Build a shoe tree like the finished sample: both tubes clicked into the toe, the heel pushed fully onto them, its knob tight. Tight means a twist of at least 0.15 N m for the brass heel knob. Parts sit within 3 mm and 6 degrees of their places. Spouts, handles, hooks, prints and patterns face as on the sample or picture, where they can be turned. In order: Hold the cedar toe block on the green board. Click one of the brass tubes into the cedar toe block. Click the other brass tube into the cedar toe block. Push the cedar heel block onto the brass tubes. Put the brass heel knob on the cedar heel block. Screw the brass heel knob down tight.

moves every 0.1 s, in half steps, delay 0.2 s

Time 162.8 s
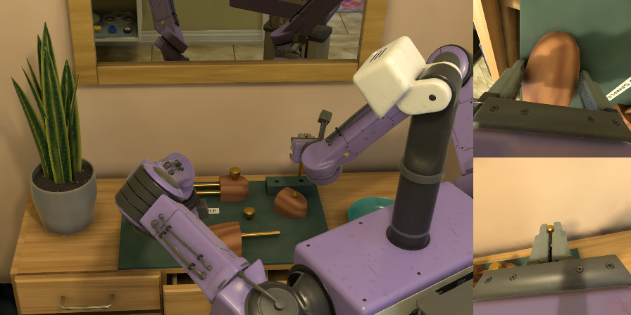C536 R548754620492536593600508506008e612675564 L487792565526597504486500599085e469697490

R485558418431530568500
R487556422429534564500e569564528
R485552423427538560500
R487550425424542553500
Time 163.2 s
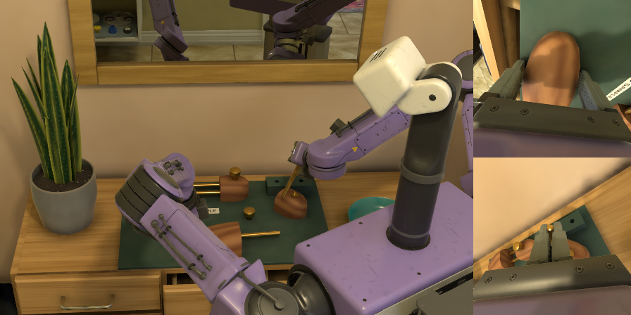C536 R545761606484561578590542486008e624682569 L487792565526597504486500599085e469697490

R485550423424546547500
R487550422422550543500
R488550420421554535500
R489550416420556529500
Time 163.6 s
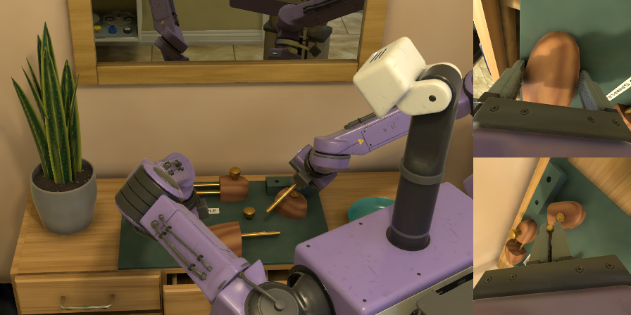C536 R543769594476582552567553448008e633692573 L487792565526597504486500599085e469698490

R488552410420558522500
R486554406422556516500
R487550415434548510500
R489542429448536506500
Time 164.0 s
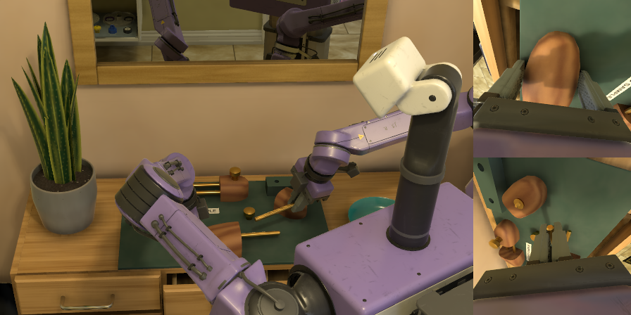C536 R541777581472594521537531413008e637702575 L487792565526597503486500599085e469698490

R494528452468522503500
hold
hold
hold
